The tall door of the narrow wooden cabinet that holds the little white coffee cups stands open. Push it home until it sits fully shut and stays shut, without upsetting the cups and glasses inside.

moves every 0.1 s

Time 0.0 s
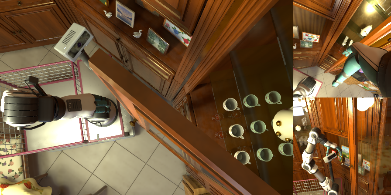C581 R449694272500600500598500518096t515488623i521606624m504606625r487607622e381725280

R498499501
R500498496501500496500
R503497489502499489500
R505497484503497484500
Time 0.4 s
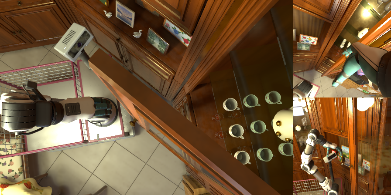C581 R451693270507600501598493518096t515488623i521606624m504606625r487607622e378727279

R507498481504495482500
R509499480504493482500
R510499480505492482500
R513499481505491483500
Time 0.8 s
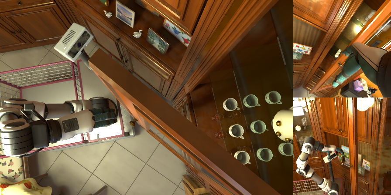C581 R457693261534593511589464527096t515488623i521606624m504606625r487607622e370733271

R515500482505491484500
R518501484506490484500
R520501485507490484500
R523501489507491485500
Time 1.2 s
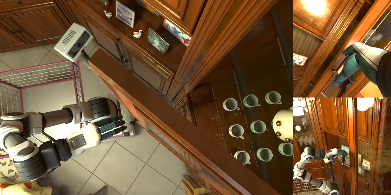C581 R465693255550584523576445534096t515488623i521606624m504606625r487607622e366738257

R526502494507491486500
R524502501506493488500
R519501506504497491500
R514500513502500495500
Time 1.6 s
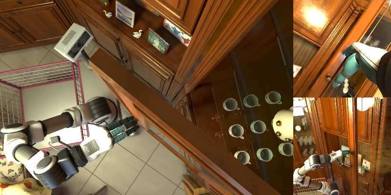C581 R476694254561571535562430536096t515488623i521605625m504606625r487607622e366743247

R512500517501501498500
R513499520500503499500
R515499523500504500500
R519499526500504500500
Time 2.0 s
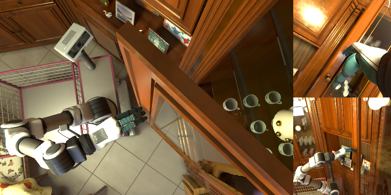C581 R483694263562571533563429533096t515488623i521606624m504606625r487607622e366741250

R522499527500504500500
R522498527500504500500
R523499526500504500500
R522499524500504499500
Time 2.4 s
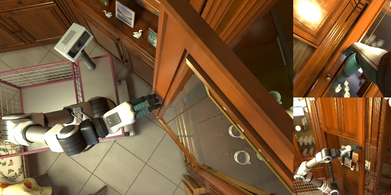C581 R494694273564571529565430529096t515488623i521606624m504606625r487607622e369736257

R522499523500504499500
R522499522500504500500
R523499521500504500500
R522498520500504499500
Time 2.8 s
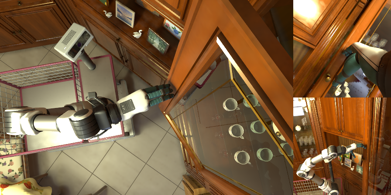C581 R504694281566571525566430526096t515488623i521606624m504606625r487607622e374731263

R521498518500503499500
R522499517500503500500
R521499515500504500500
R521498515500504499500
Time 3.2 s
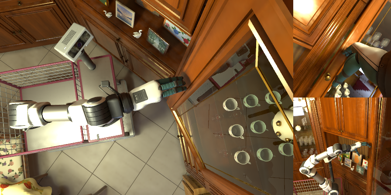C581 R513694287567571522568430522096t515488623i521606624m504606625r487607622e380727268

R520498515500503499500
R519499513500503500500
R520499512500503500500
R519499511500503499500
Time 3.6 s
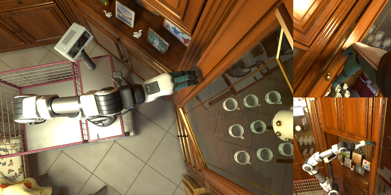C581 R524694292568571519569430519096t515488623i521606624m504606625r487607622e386723273

R518498510500503499500
R517498510
R517498509500502500500
R516499508500503500500
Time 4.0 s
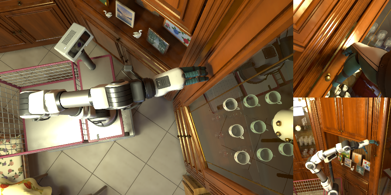C581 R532694296568571517569430516096t515488623i521606624m504606625r487607622e392720277

R516499508
R515499508500502499500
R515498506500502499500
R514499506500502500500
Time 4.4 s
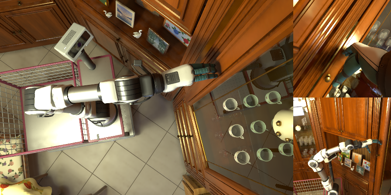C581 R539694298569571514569429514096t515488623i521606624m504606625r487607622e398718280

R513499505500502500500
R510498505
R508498504500501500500
R504498503500501500500
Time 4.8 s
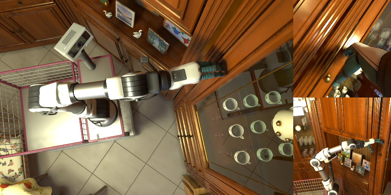C581 R543693299569571513570429513096t515488623i521605625m504604625r487607622e402717282

hold
R501501501
Ri500502499m500503500
Rm500504500
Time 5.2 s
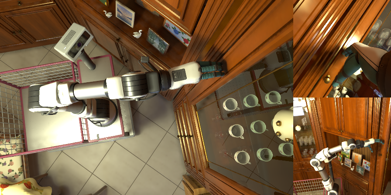C581 R543693299570570513569429512096t515488623i521604625m504604626r487607622e402717282

R494501500i500503499
R484501498m500505499e487504504
R469499495i500501500m500502499
R454497493i500499501m500499500
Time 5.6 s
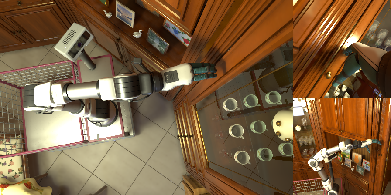C581 R535694298570571513570429513096t515488623i521607624m504608625r487607622e397718283

R448498491
R447499490
R453499491m500499500
R463498494
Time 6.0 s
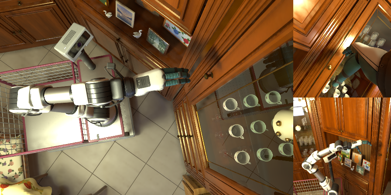C581 R515694294570570513569429512096t515488623i521606624m504607625r487607622e380726282

R479499498
R490499499
R497499500
hold
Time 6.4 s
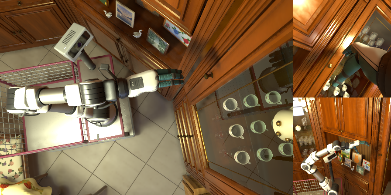C581 R512694294569571513570429513096t515488623i521606624m504606625r487607622e376728282

hold
hold
R497498501
R496497502
hold
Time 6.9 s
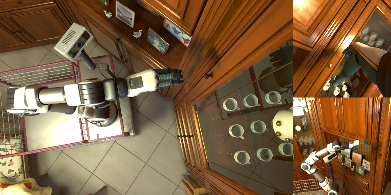C581 R511694294569571513570430513096t515488623i521606624m504606625r487607622e376728282

hold
hold
hold
hold
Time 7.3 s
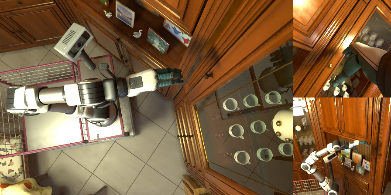C581 R511694294569571513570430513096t515488623i521606624m504606625r487607622e376728282

hold
hold
hold
hold
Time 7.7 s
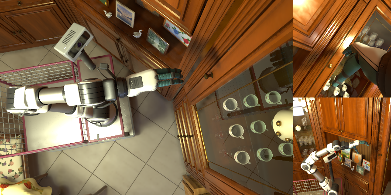C581 R511694294569571513570430513096t515488623i521606624m504606625r487607622e376728282

done
